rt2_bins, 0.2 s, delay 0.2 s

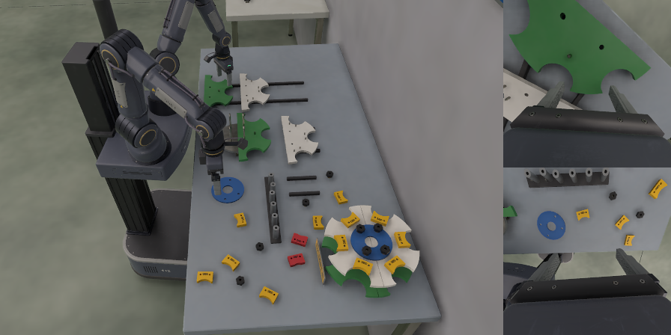R 362 -377 1094, 0 0 -100, 19 -98 0, 110. L 266 452 880, -1 0 -100, -61 79 1, 86. Base. Camera 550 -1182 2036, -6 67 -74, 100 8 -1

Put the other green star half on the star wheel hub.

0 128 128 128 128 128 128 0 128 129 117 126 127 128 55 128 128 128
